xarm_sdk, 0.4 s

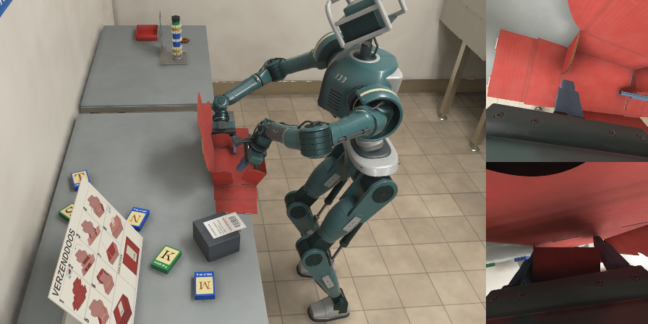R 496 -86 817, 3 86 -51, -100 3 0, 86. L 450 117 894, 40 -19 -90, -6 -98 19, 0. Base. Camera 651 1480 1985, -12 -78 -61, -99 12 4
right.set_servo_cartesian([495.9, -86.4, 817.1, 179.8, 59.5, -91.9])
right.set_gripper_position(666)
left.set_servo_cartesian([450.0, 116.8, 893.6, 168.2, -23.8, 1.6])
left.set_gripper_position(0)
base.move(0.0, 0.0, 0.0)

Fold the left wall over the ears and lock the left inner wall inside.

right.set_servo_cartesian([491.6, -88.7, 805.5, 183.0, 57.9, -88.9])
right.set_gripper_position(654)
left.set_servo_cartesian([396.2, 196.6, 860.5, 163.4, -36.9, 6.3])
base.move(-0.1, 0.0, 0.0)
